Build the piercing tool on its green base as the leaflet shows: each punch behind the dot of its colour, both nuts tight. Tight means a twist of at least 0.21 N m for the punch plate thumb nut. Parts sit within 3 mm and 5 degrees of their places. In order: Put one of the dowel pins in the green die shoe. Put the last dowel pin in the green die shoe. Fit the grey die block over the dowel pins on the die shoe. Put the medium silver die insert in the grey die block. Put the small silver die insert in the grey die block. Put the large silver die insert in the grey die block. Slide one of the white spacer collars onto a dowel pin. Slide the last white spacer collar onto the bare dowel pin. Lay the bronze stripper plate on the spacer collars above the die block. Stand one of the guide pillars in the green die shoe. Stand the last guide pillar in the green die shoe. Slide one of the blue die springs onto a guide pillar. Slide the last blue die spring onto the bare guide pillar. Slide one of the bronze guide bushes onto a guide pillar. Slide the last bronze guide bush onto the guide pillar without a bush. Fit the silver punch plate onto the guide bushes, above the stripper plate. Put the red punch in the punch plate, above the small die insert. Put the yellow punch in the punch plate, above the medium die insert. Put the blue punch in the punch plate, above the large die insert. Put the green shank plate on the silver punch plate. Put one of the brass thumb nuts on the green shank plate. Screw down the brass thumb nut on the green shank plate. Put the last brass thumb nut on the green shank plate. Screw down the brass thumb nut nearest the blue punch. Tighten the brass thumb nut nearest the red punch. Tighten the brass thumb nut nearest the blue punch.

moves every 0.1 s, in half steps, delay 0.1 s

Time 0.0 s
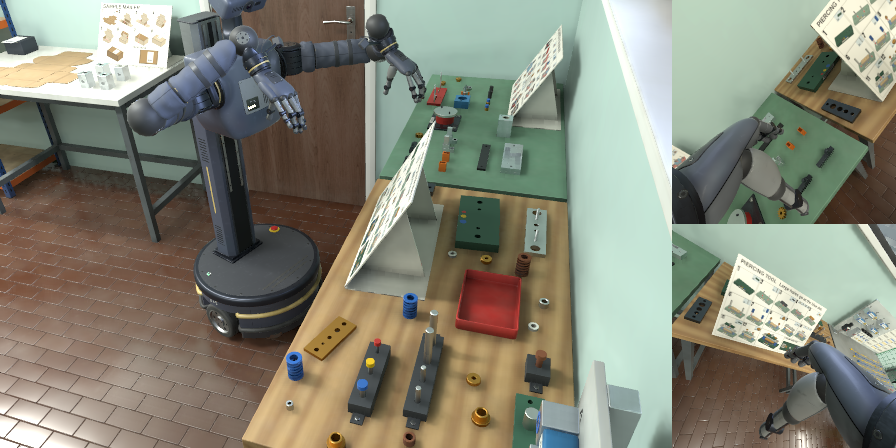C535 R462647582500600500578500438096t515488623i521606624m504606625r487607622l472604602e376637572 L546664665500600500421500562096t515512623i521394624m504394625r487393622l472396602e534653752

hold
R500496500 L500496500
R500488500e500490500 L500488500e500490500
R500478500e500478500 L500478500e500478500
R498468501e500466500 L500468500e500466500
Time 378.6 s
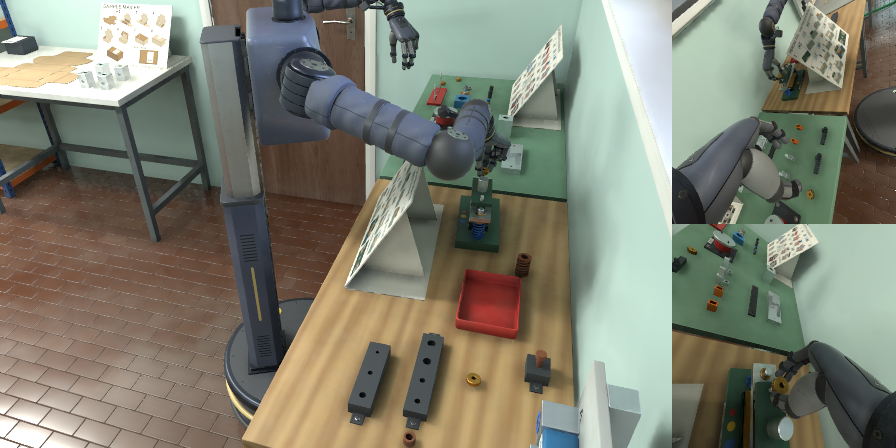C535 R593682573501600500569499572021t516527625i524562626m507563625r490543556l478542551e549623480 L547646691500600500455500589057t515489624i524418625m506417626r490460566l479460559e462604719

R500510500
hold
Rt502516495i499492498m499495498
R500504500
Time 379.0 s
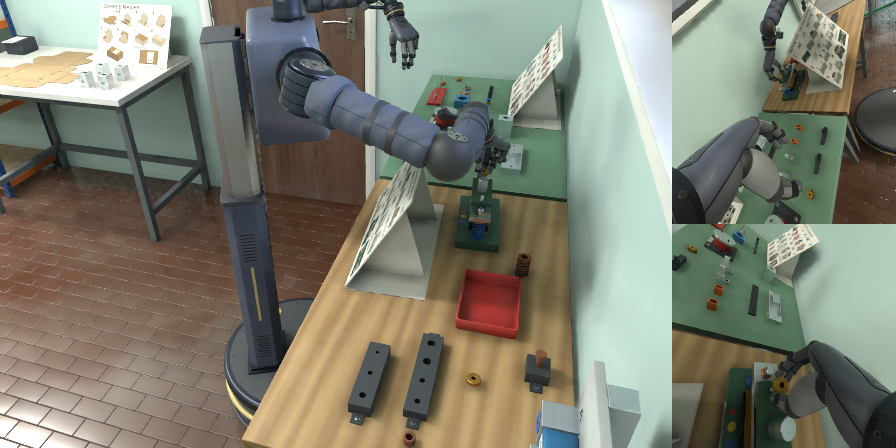C535 R593683573501600500569499572020t516527625i524562626m507563625r490543556l478542551e549623481 L547646691500600500455500589057t515489624i524418625m506417626r490460566l479460559e462604719

hold
hold
R500504500
R500508500t501512497i499494498m500496499
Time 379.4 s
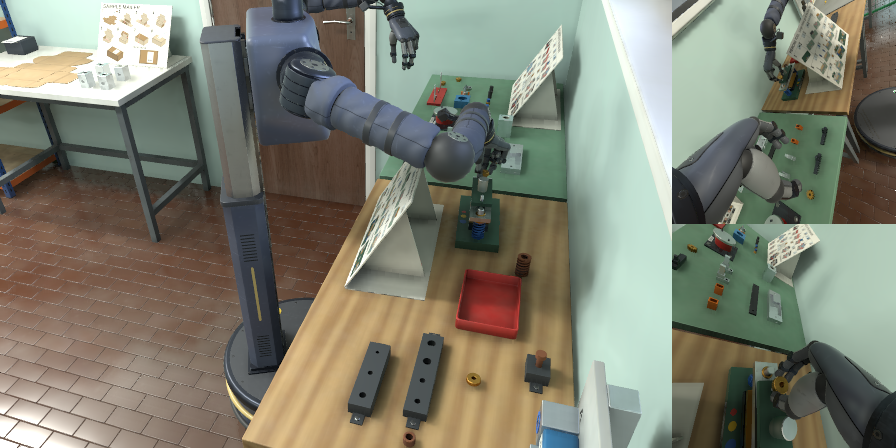C535 R593684573501600500569500572020t516528624i524562626m506563625r490543556l478542551e549624481 L547646691500600500455500589057t515489624i524418625m506417626r490460566l479460559e462604719

Rt500504499i500498499m500499499
Rt500499500i500501500m500501500
Rt500498500i500502500m500502500
Rt500497500i500503500m500503500
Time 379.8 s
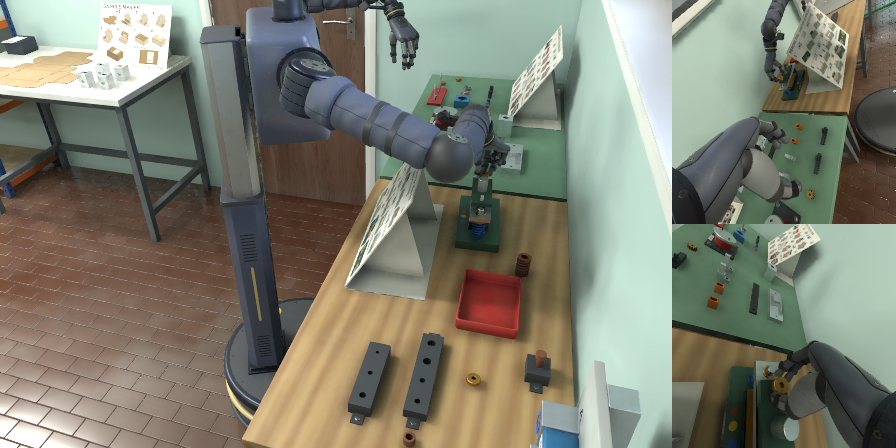C535 R593685573501600500569500572022t515526624i524563626m506564625r490543556l478542551e549624481 L547646691500600500455500589057t515489624i524418625m506417626r490460566l479460559e462604719

Rt501497500i500504500m500504500
Rm500502500
Rt501500500i500504500r500499502l500499501
Rt499501500r500497503l501497503
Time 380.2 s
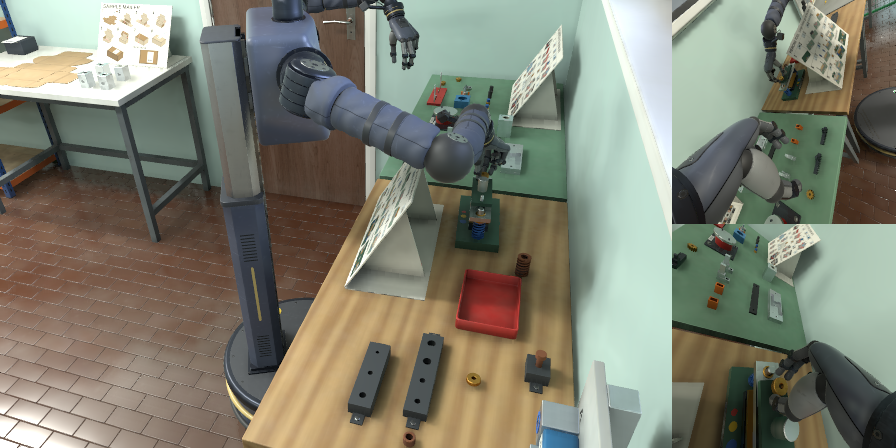C535 R593685573501600500569499572030t516523624i524567626m506568625r490543556l478542551e549624481 L547646691500600500455500589057t515489624i524418625m506417626r490460566l479460559e462604719

Ri499501500m500501501r500498506l500498504
Rt499501500r500499504l501499506
Rr500500503l500499505
Rr500500502
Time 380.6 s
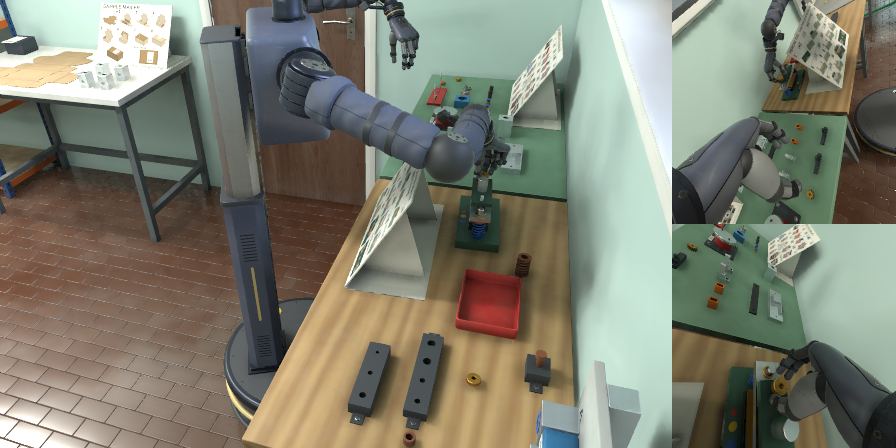C535 R593685573501600500569499572030t515524624i524569626m506569626r490540561l478540555e549624481 L547646691500600500455500589057t515489624i524418625m506417626r490460566l479460559e462604719

Rr500500502l500500502
Rr500500502e509474503
Rr500500502e514456504
Rr500500502e515450508
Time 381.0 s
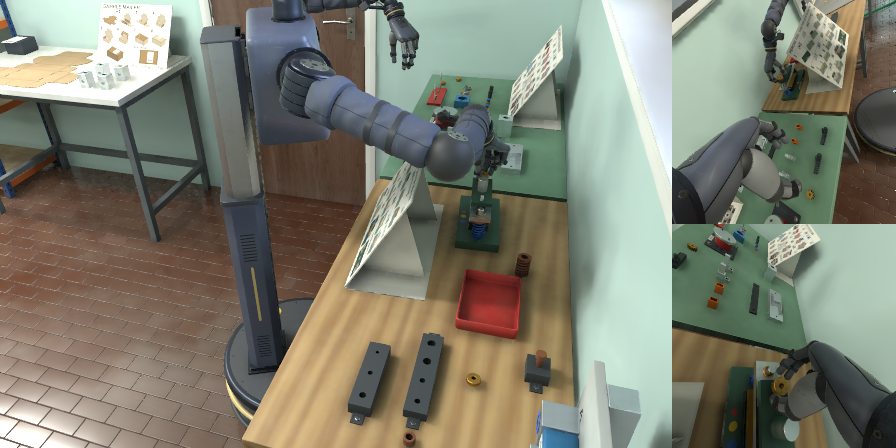C535 R593685573501600500569499572030t515524624i523569626m506569626r490540564l478539559e550622481 L547646691500600500455500589057t515489624i524418625m506417626r490460566l479460559e462604719

Re517446513
Re515446514
Re514448517
R500500500e513450519 Le500498500
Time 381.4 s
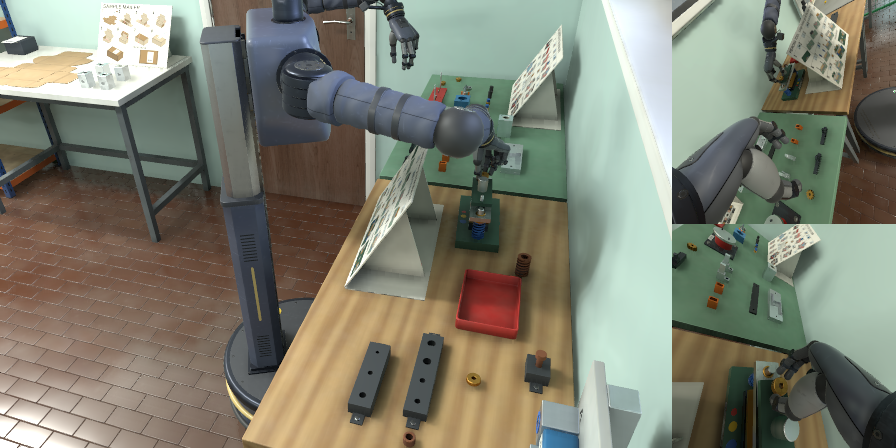C535 R593685573501600500569499572030t515524625i523569626m506569626r490540565l478539559e553611483 L547646691500600500455500589057t515489624i524418625m506417626r490460566l479460559e462604719

Re509464516
Le500496500
Rt500501500
hold
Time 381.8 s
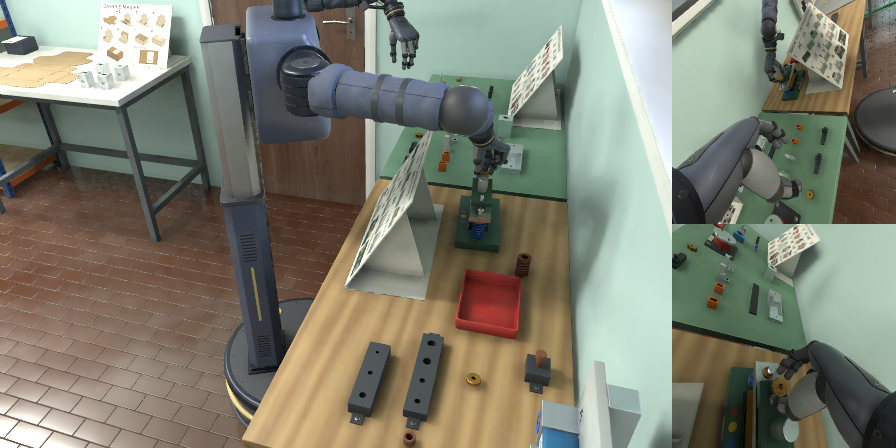C535 R593685573501600500569499572030t515524625i523569626m506569626r490540565l478539559e555603486 L547646691500600500455500589057t515489624i524418625m506417626r490460566l479460559e462603719

hold
hold
R500504500
R501508497499496503500t500502500i500499500m500499500
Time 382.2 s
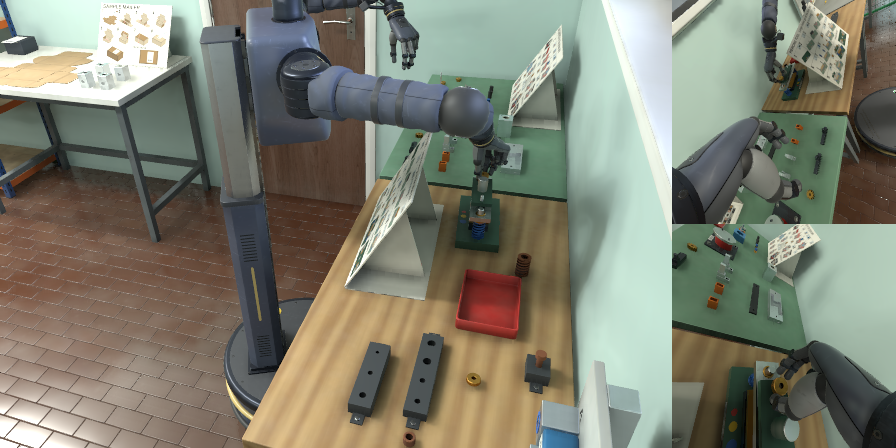C535 R593685573501600500569499572030t515524625i523569626m506569626r490540565l478539559e554603485 L547646691500600500455500589057t515489624i524418625m506417626r490460566l479460559e462604719

R499506498499478503500e506476511 Le498500501
R500502500500462500500t500501500
R501498502502470499500
hold
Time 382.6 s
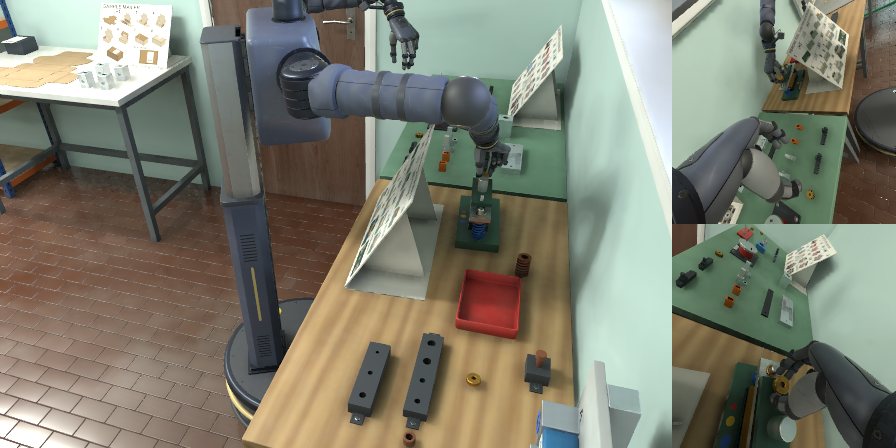C535 R593686573500600500555500584028t515525625i523568626m506568626r490540565l478539559e555599487 L547646691500600500455500589057t515489624i524418625m506417626r490460566l479460559e462604719

hold
Ri500494499m501495499
Ri500493500m501494500
Rt500502500i500497500m500497500
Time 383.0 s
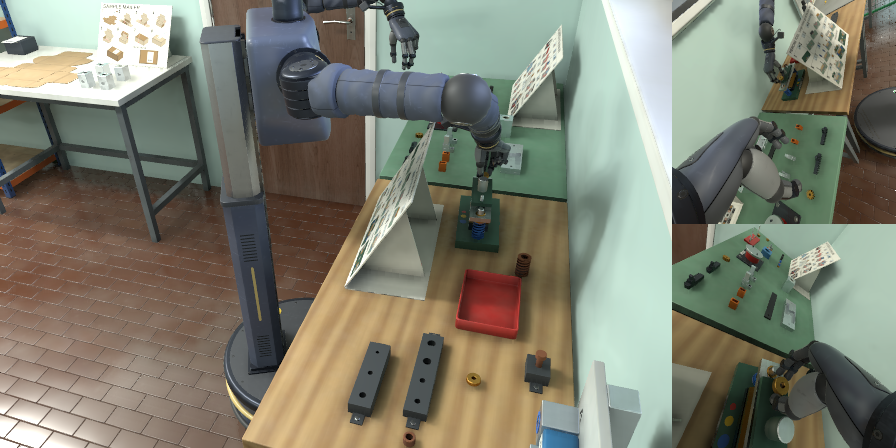C535 R593686573500600500553500585026t515525625i523565626m506566625r490540565l478539559e555598488 L547646691500600500455500589057t515489624i524418625m506417626r490460566l479460559e462604719

Rt500507498i500499499m500500499
Rt501514497i499497498m499497498r500500498l501500498
Rt501519495i499493498m500494497r500500497
R500500500500504500500i499493498l501501497
R501500502498526501500t502518495i499492497m500493497r500500497e496536487
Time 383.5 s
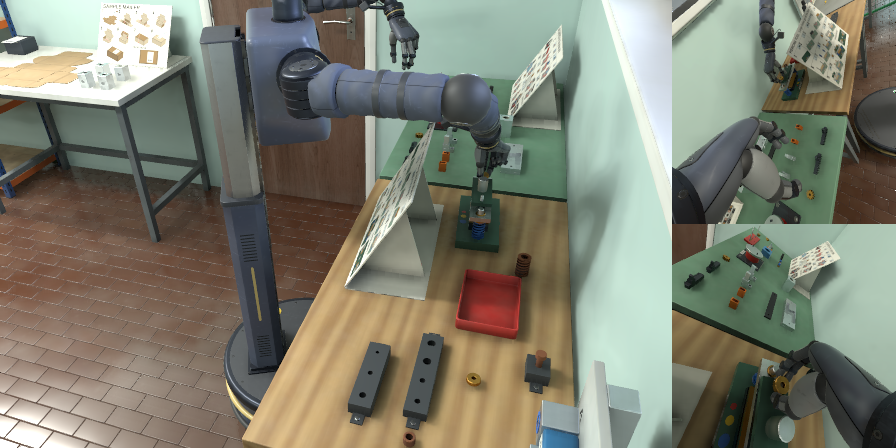C535 R593686573500600500553500585021t515527624i523564625m506564625r490540564l479539558e555598488 L547646691500600500455500589057t515489624i524418625m506417626r490460566l479460559e462604719

R501500502498552501500t502517495r500500497l500500498e492562482 Le500498500
R502500499500566500500i499493498l500500498
R502500499499580498500r500500497l500500498
R502500499499596498500e517536539
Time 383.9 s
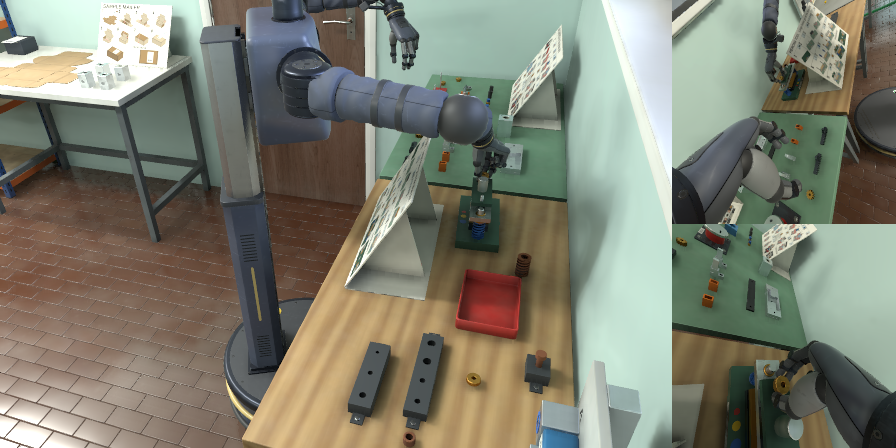C535 R593686573499600500578501563020t515528624i524563625m506564624r490540561l479540555e554608485 L547646691500600500455500589057t515489624i524418625m506417626r490460566l479460559e462604719

R502500499499606498500i499492498r500501497l500501498
R502500499499608498500
R502500499500608500500e526528584
R502500499498608501500r499501499l500501498
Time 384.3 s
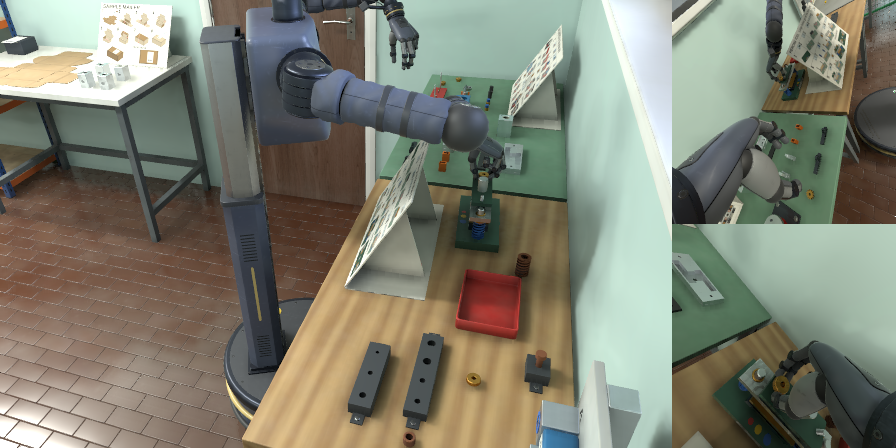C535 R593686573500600501600500492020t515528624i524563625m506563624r490541558l478541553e559617497 L547646691500600500455500589057t515489624i524418625m506417626r490460566l479460559e461604719

R500498500496608501500
R499500498498606501500t502516496i499493498r500501499e512510589
R499500498498576501500t501507498i499497499m500497499l500500501e510486564
R499498498498532501500t500499500i500501500m500501500r500499501
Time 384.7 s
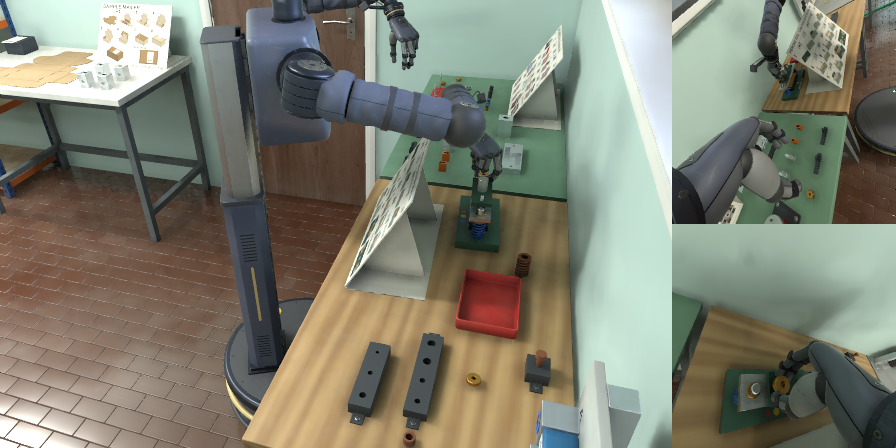C535 R593686573500600501562501422020t515528624i524563625m506563624r490542556l478542551e562622515 L547646691500600500455500589057t515489624i524418625m506417626r490460566l479460559e462604719

Rt500498500i500502500m500502500r500499501
Rt500498500i500502500m500502500
hold
hold
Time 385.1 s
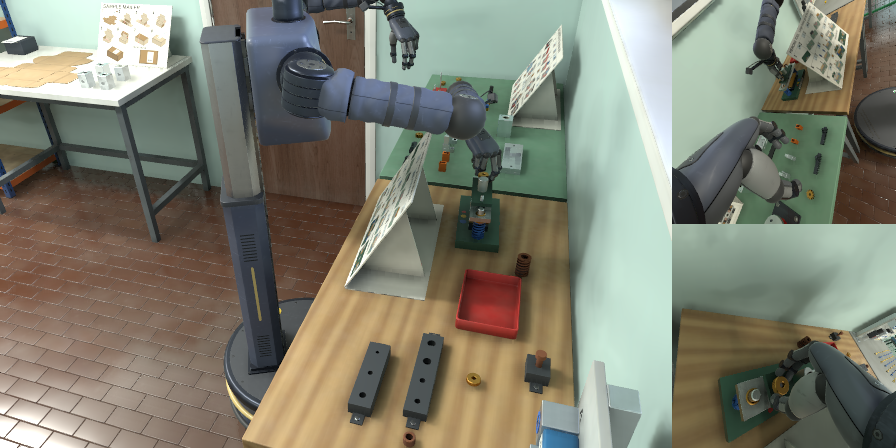C535 R593686572500600500551500414025t514525624i524565625m506565625r490541557l478542552e563620519 L547646691500600500455500589057t515489624i524418625m506417626r490460566l479460559e462604719

R501500502500468500500
R501500502500424500500e500468448
R499500498500398500500t501501500i500502500m500501500r500500502l500500501
R499500498500392500500
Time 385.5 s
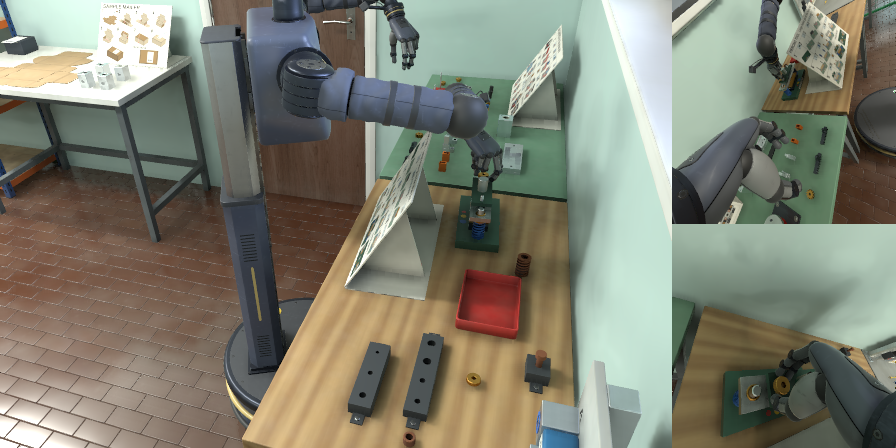C535 R594686573500600500572500431026t514525624i524565625m507566625r490541557l478542552e563617514 L548646691500600500455500589057t515489624i524418625m506417626r490460566l479460559e462604719

R500500500501392502500l501497503e482464413
R501498502503392501500t500501500r500500502l501498503
R501498502502392499500e472470421
R500500500502394499500r500500502l500500502
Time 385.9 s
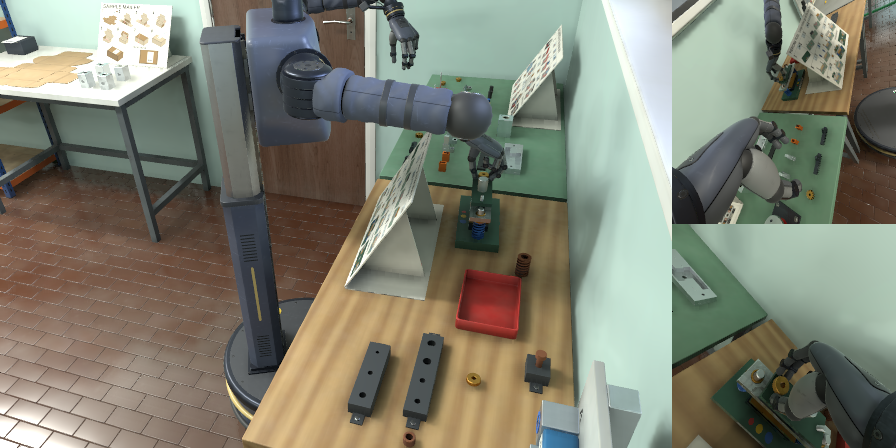C535 R593686573499600499600501506027t515525624i524567625m507567625r490541560l478540555e559610496 L547646691500600500455500589057t515489624i524418625m506417626r490460566l479460559e462604719

R499500498503408501500r500500502e482464459
R500500500503426501500
R501498502503436501500r500500502l501500501e500440506
R501498502502446499500r500500502l501500502
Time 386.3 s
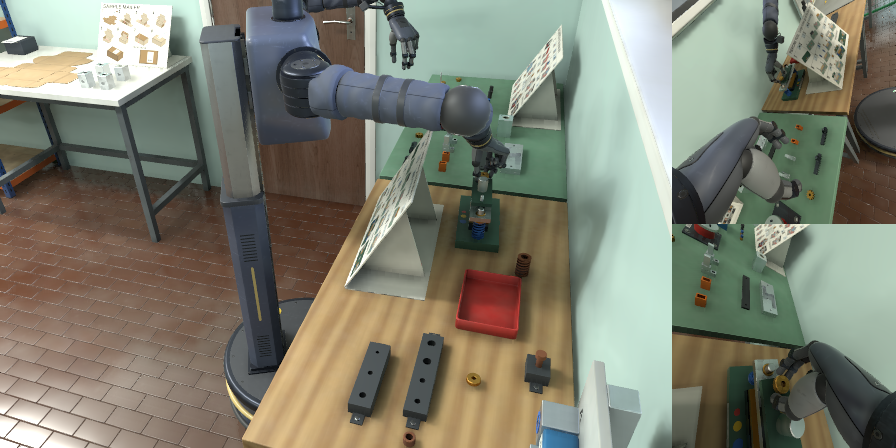C535 R593686573500600499573501569027t515525624i524567625m507567625r490541562l478540557e555602487 L547646691500600500455500589057t515489624i524418625m506417626r490460566l479460559e462603719

R504496501502470499500
Rr500500502
Rr500499501
R501500497500500500500i500496500m500496501r500499502l500500501
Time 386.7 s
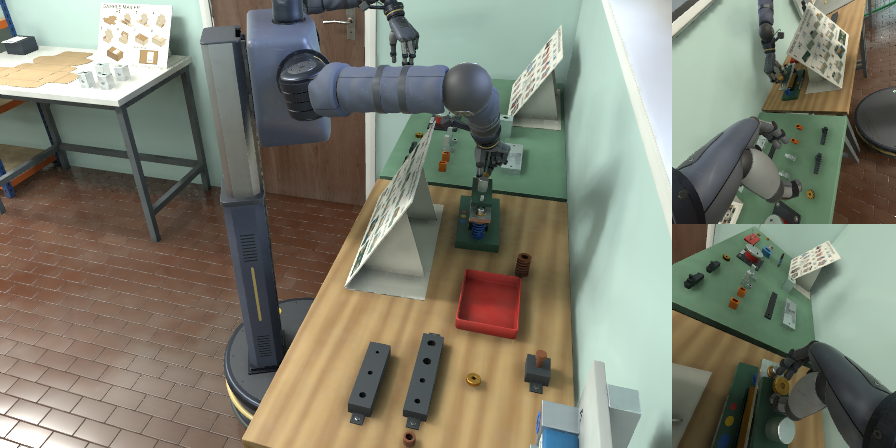C535 R593686573500600500553500585028t515525625i524567625m507567625r490541564l479539558e556594490 L547646691500600500455500589057t515489624i524418625m506417626r490460566l479460559e462605719

hold
Ri500496500m500496500
Rt500504499i499500500m500499499
Rt501511498i499497499m500497498r500501498l500500498
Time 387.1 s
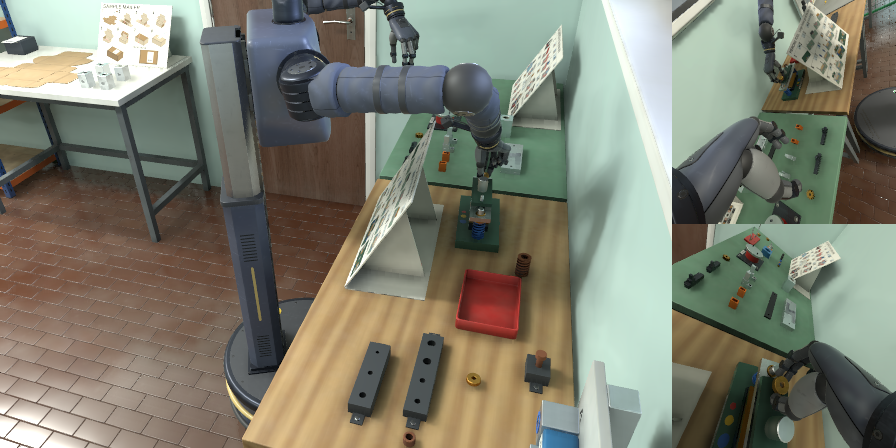C535 R593686573500600500553500585024t515525624i524564625m507564626r490540566l479539559e556594490 L547646691500600500455500589057t515489624i524418625m506417626r490460566l479460559e462605719

Rt501518495i499494498m499494497r500500497
R498500501500506500500i499493498m499493497l501500497
R499500503500528500500t501517495i499492497m499492497r500500497e496538480
R501500502500550500500t502516496i499492498r500500497l501501498e493564473
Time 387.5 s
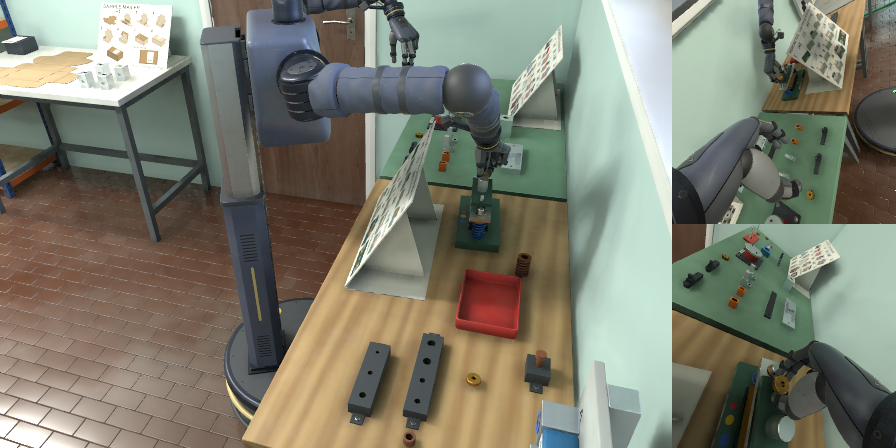C535 R593686573500600500555500584021t515528624i524564625m506564625r490540564l479539557e556595490 L547646691500600500455500589057t515489624i524418625m506417626r490460566l479460559e462605719

R502498499500560500500i499493498r500500497l500500498
R502498499499574498500r500500497l500500498
R503500501499594498500e516542535
R503498501500606500500r500501497l500501498
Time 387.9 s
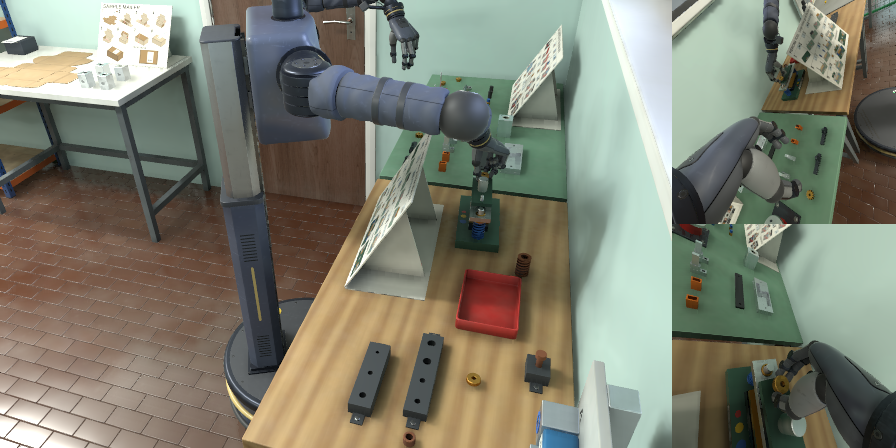C535 R593686573499600500586501552020t514528624i524563625m506563625r491540560l479540555e555607487 L547646691500600500455500589057t515489624i524418625m506417626r490460566l479460559e461603719

R502498499500608500500e528530579
R502500499497608499500
R500498500497608499500t503517495r499501498l500501498e521530590
R500498500498608501500
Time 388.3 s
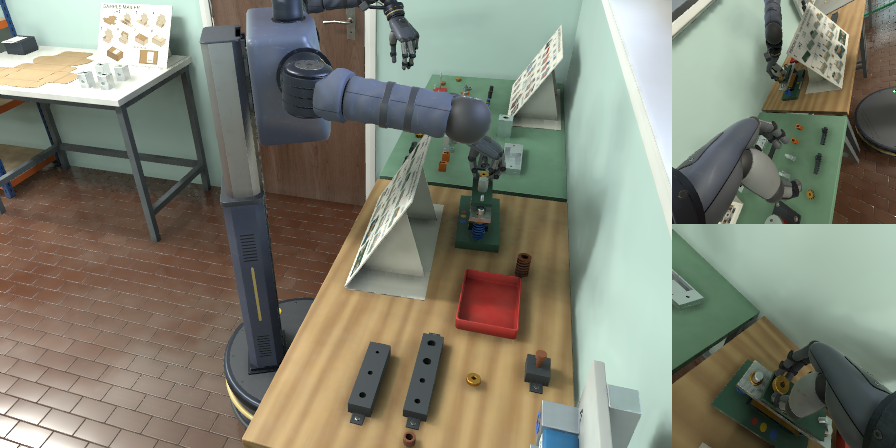C535 R593686573500600501596500474020t514528624i524563625m505563625r491541558l479541553e561615502 L547646691500600500455500589057t515489624i524418625m506417626r490460566l479460559e462604719

R499500498498608501500t503516496m500494498e510518583
R499498498498580501500t502508498i499497499m500497499r500500501e509498565
R500498500498536501500t500499500i500501500m500501500l500499501
Rt500498500i500502500m500501500
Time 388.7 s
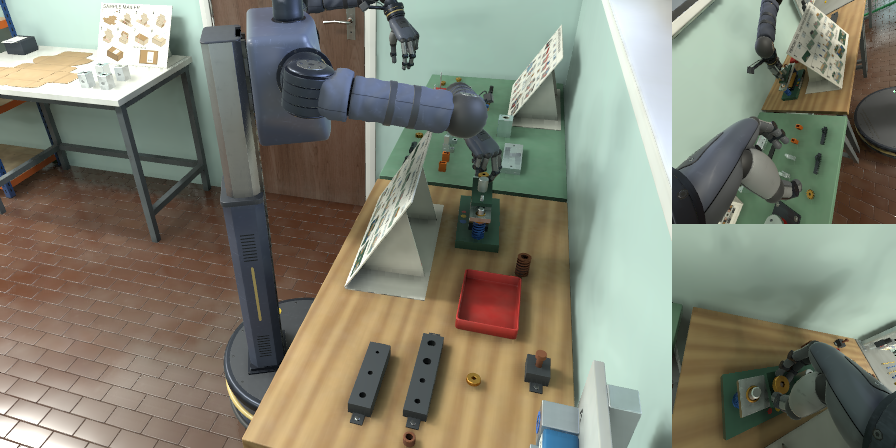C535 R593686573500600500554500416020t514528624i524563625m505563625r490541556l478542551e563619518 L547646691500600500455500589057t515489624i524418625m506417626r490460566l479460559e462604719

Rt500498500i500502500m500502500
hold
hold
R500500500500472500500
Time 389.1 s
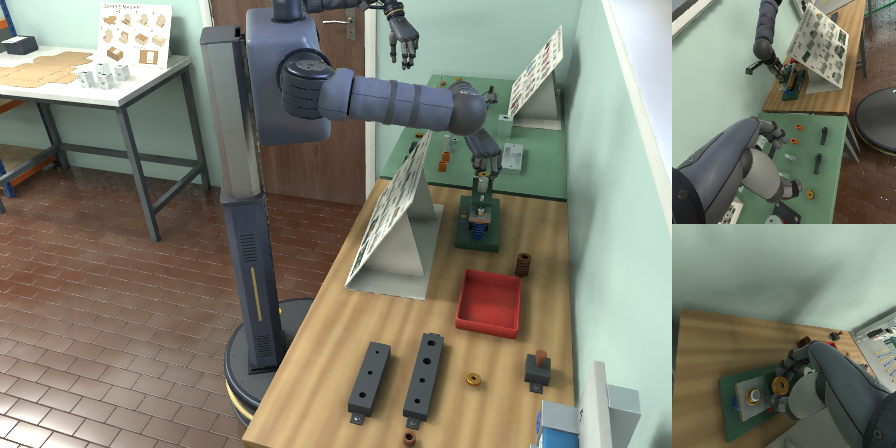C535 R593686572500600500551500414026t514525624i524565625m505565625r490541557l478541552e563619519 L547646691500600500455500589057t515489624i524418625m506417626r490460566l479460559e462604719

R500500500500428500500e499472452
R499500498500400500500i500501500m500501500r500499501l501500501
R499500498501392502500r500500502e488466420
R500500500501392502500t501500500r500500502l500500502
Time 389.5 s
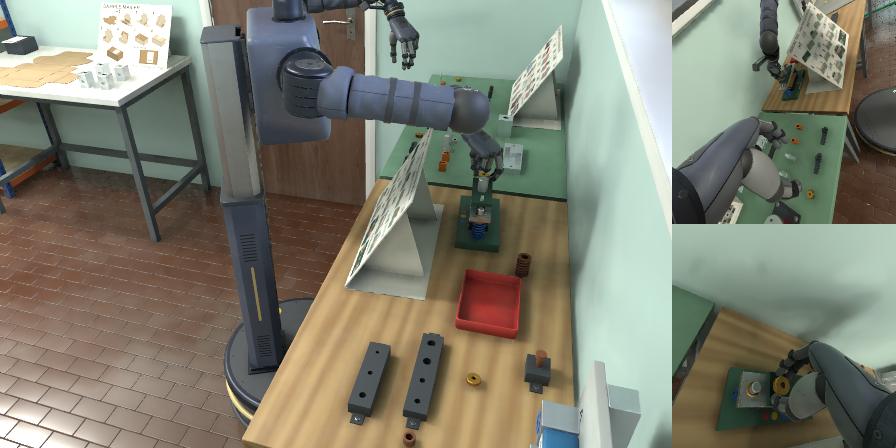C535 R594686573500600499584500445026t514525624i524566625m505566625r490541558l478541552e563614511 L547646691500600500455500589057t515489624i524418625m506417626r490460566l479460559e462604719

R501498502502392499500r500500502e477470417
R498500501502392499500r500500502l500500502
R498500501503392501500t500501500e474466433
R500498500503404501500r500500501
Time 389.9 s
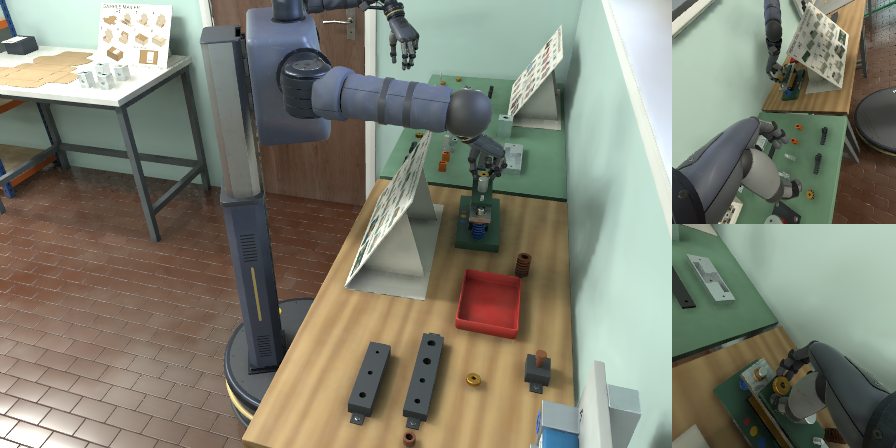C535 R593686573500600499597501524027t515525624i524567625m505567625r490541560l478541554e558608493 L547646691500600500455500589057t515489624i524418625m506417626r490460566l479460559e462604719

R502498499503424501500i500501500m501501500r500500502l501499503
R500500500503436501500r500499503e499454503
R501498502502444499500r500499503l501499503
R503496501502466499500r500500502l500500502
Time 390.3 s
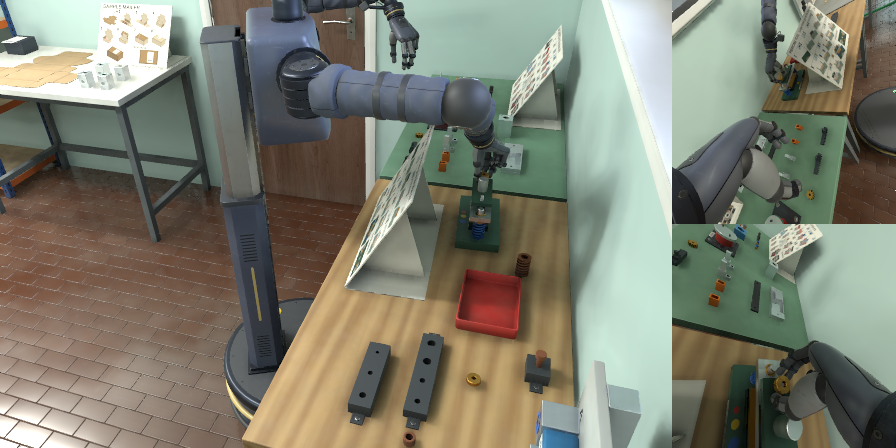C535 R593687573499600499565501576027t515526624i524567625m506568625r490541563l479540557e556598488 L547646691500600500455500589057t515489624i524418625m506417626r490460566l479460559e462604719

Rr500500502
Rt500501500l500500501
Rt500501500i500497500m500496500
Ri500496500m500495500
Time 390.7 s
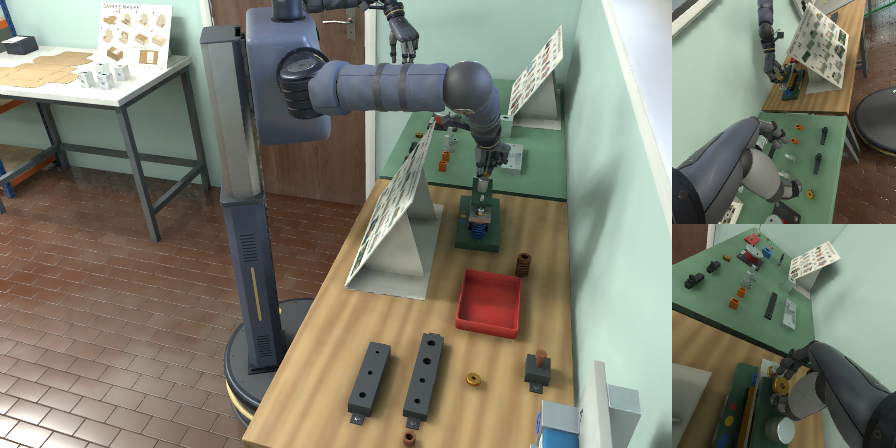C535 R593686573500600500553500585028t515525624i524567625m506568625r490540565l479539559e556594491 L547646691500600500455500589057t515489624i524418625m506417626r490460566l479460559e462604719

Rm500495500
Rm500499500
Rt501507499m500498499
Rt501511497i499498499m500496498r500500497l500500497
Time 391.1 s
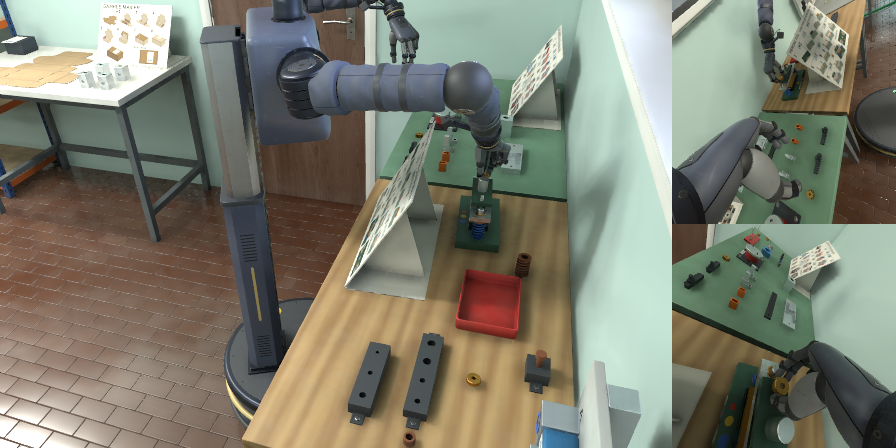C535 R593686573500600500553500585024t515525625i524564625m506564626r490540566l479539559e556594491 L547646691500600500455500589057t515489624i524418625m506417626r490460566l479460559e462604719

R499500498500504500500t501509498i499499499m500497498l501500497
R498502501500526500500t500509498i499497499m500495498r500500497e493536479
R500500500500548500500t500510498i500496499r500500497l501501498e491566472 Le500500500
R502498499500560500500t502512497i500495499m499493498l500500498
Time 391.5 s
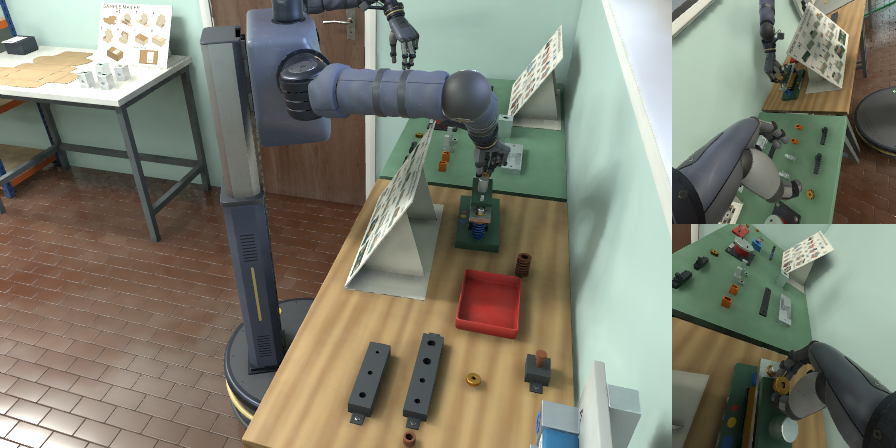C535 R593686573499600500564501577021t514527624i523563624m507564625r490540563l479539557e556597489 L547646691500600500455500589057t515489624i524418625m506417626r490460566l479460559e462605719

R502500499500574500500t503513497m499492498r500500497l500500498
R502500499499592498500t503513497i499495499m499492497r500500497l500500498e514540531
R502500499499604498500t502515496i499494498m500492497l500501498
R502500499499608498500t501516496i499493498m500492497r500501498l500501498e527534577
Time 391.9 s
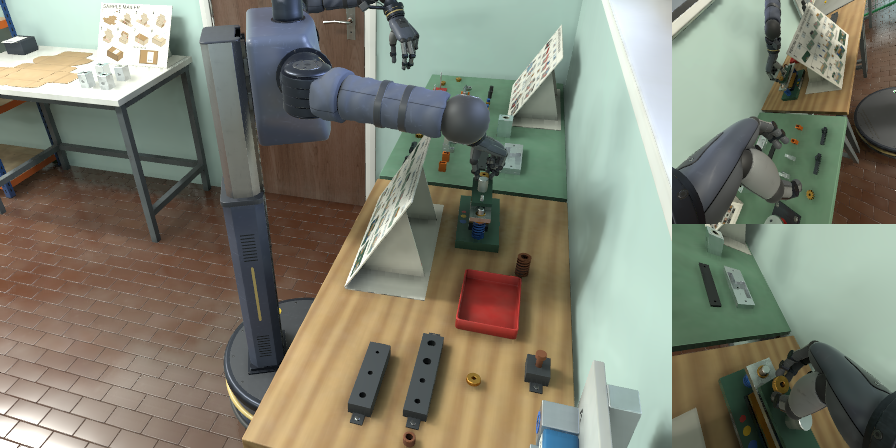C535 R593686573500600500596500526020t515528624i524563625m506563625r490540559l479540554e556609489 L547646691500600500455500589057t515489624i524418625m506417626r490460566l479460559e462604719

R502500499498608501500r500501498l500501498
R500500500498608501500t502517495e522532592
R499500498498608501500r499501499l500501499
R499500498498608501500e510520583
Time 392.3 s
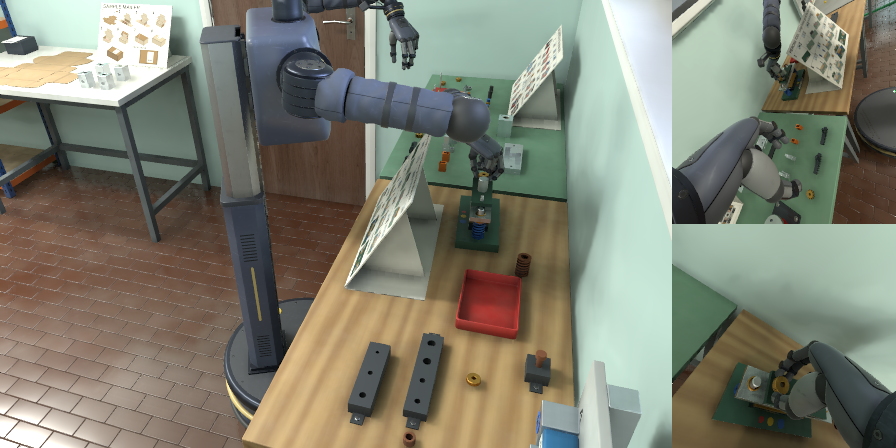C535 R593686573500600501585500448020t514528624i524562625m506563625r490541557l478541552e561616506 L547646691500600500455500589057t515489624i524418625m506417626r490460566l479460559e462604719

R497500499498584501500e509502571
R500498500498540501500r500502499
R499498498
hold
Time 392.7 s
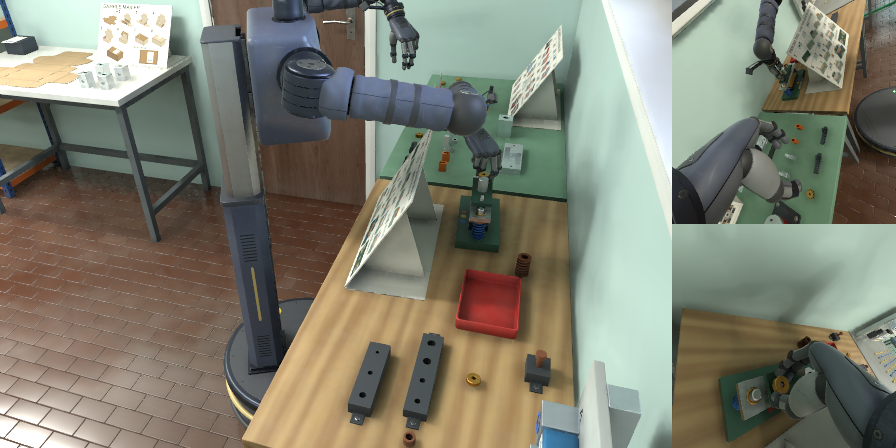C535 R593686573500600500551500414020t515528624i524563625m506563625r490542556l478542551e563619519 L548646691500600500455500589057t515489624i524418625m506417626r490460566l479460559e462604719

hold
Rt501508498i499497499m500496498
Rt499500500i500499500m500500501
Rt500499500i500501500m500502500
Rt500498500i500503500m500503500
Rt500498500
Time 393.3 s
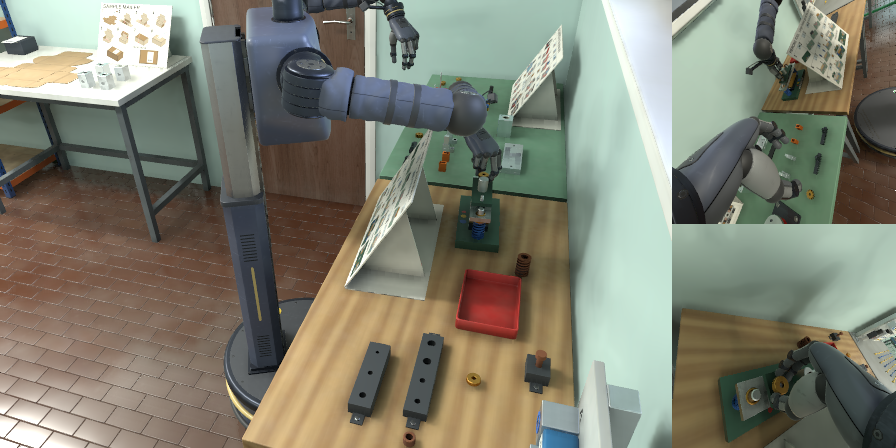C535 R593686573500600500551500414023t515526624i524564625m506565626r490543556l478542551e563619519 L547646691500600500455500589057t515489624i524418625m506417626r490460566l479460559e462604719

Ri500502500
hold
Rt500501500i500501500m500502500r500499502l500499501
Rt500501500r500498506l500500503
R502500499i499501501r500499504l500499503
R502500499500476500500r500499503
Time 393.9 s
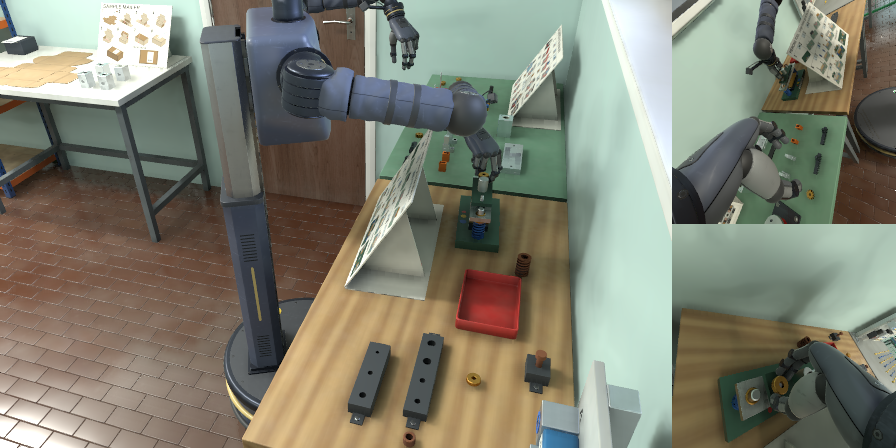C535 R593686573500600500551500414027t515525624i524567625m506568626r490542558l478541552e563619519 L547646691500600500455500589057t515489624i524418625m506417626r490460566l479460559e462604719

R502500499500434500500r500500502l500499502e500472454
R502500499500404500500
R499500498500392500500r500500502e490460417
R499500498503392501500r500500502l501500502
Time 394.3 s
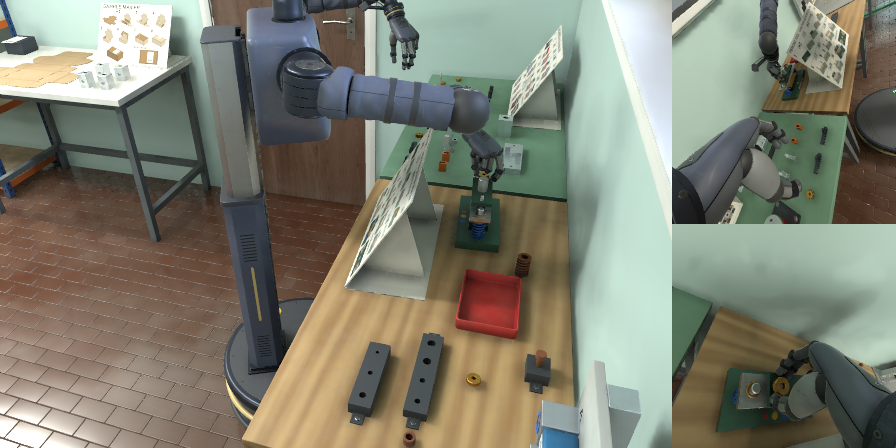C535 R594686573500600499582500443028t515525625i523568626m506568626r490541562l478540555e563614511 L547646691500600500455500589057t515489624i524418625m506417626r490460566l479460559e462604719

R500500500503392501500t500502500e476472413
R500500500500392500500r500499501
R500498500502392499500r500499501l500499501e474466433
R498500501503402501500
